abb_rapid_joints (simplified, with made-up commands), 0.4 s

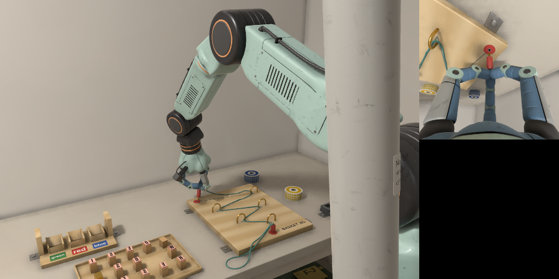R joints 12 51 78 -23 38 19, 592 -200 55, 9 -29 -95, 97 -21 15, 0, tips 0 -5 133, 9 5 132, -4 5 134. Torso joints 285. Base. Camera -174 483 548, 69 -65 -31, -69 -72 -2
MoveAbsJ [12.1,51.0,77.7,-23.0,37.6,19.0], v10, fine, tool0;
g_MoveTo 0.0;
Set_thumb [0.0,-5.0,133.4];
Set_index [8.9,5.1,131.9];
Set_middle [-3.9,5.1,134.1];
Set_torso [284.7];
Set_base [0.0,0.0,0.0];

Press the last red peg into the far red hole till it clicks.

MoveAbsJ [13.4,52.6,75.9,-22.5,37.5,17.4], v50, fine, tool0;
Set_thumb [0.0,1.5,129.0];
Set_index [2.9,1.2,126.9];
Set_middle [5.1,-2.9,126.2];
